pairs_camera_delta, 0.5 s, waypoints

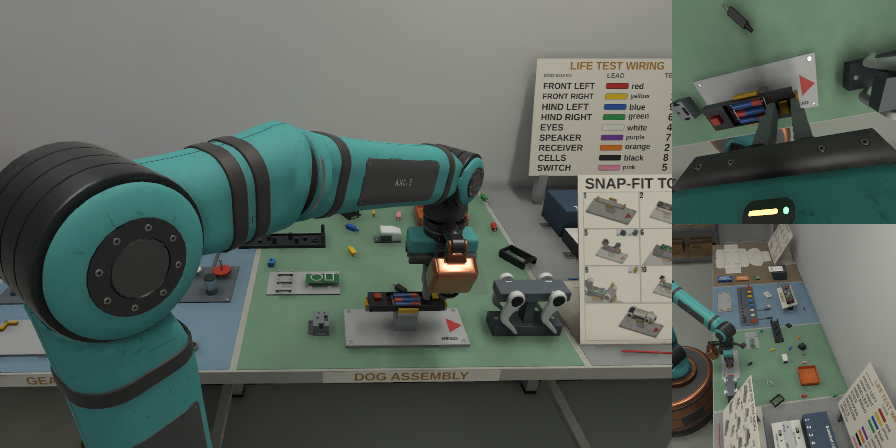R 175 119 881, -1 87 48, 100 -1 3, 19. Camera 616, 0 -87 -48

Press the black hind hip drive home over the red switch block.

position x=-12 y=-42 z=+21 rotation rx=+0.0 ry=-5.3 rz=-2.8 grip=+39
